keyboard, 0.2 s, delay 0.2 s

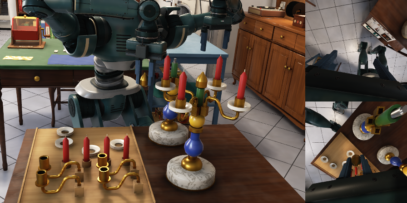R -3 325 1012, 0 100 0, 94 0 -33, 27. L 268 290 1399, 0 100 0, -82 0 -57, 110. Base. Camera 543, 2 36 93, 100 -7 0

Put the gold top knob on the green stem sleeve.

R> d26 r33 x26
